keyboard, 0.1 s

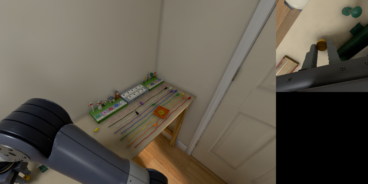R -480 608 187, -1 100 0, -21 0 98, 24. Base. Camera 1428, 0 62 79, 100 0 0

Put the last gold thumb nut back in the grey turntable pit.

> d1 r10 w1 q7 x10
